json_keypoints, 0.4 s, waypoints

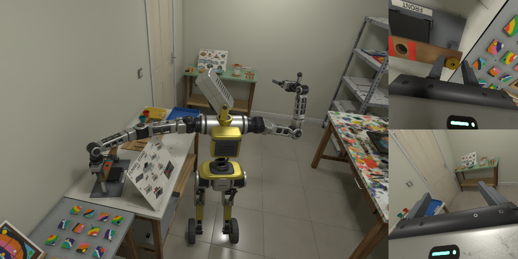R 361 -441 1326, 94 33 -9, 31 -94 -13, 110. L -201 736 936, 0 0 -100, -100 -4 0, 40. Base. Camera -1187 247 1929, 83 -4 -55, -3 -100 3
{"right": {"points": [247.7, -480.6, 1337.2, 340.2, -380.2, 1334.7, 380.9, -502.4, 1317.2]}, "left": {"points": [-201.2, 736.3, 1056.3, -231.0, 735.0, 936.2, -170.6, 737.1, 936.4]}, "base": [0.0, 0.0, 0.000]}

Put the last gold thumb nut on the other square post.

{"right": {"points": [247.8, -480.6, 1337.2, 340.2, -380.2, 1334.7, 381.0, -502.4, 1317.1]}, "left": {"points": [-200.7, 736.3, 1056.3, -220.0, 741.6, 936.3, -181.1, 730.4, 936.4]}}
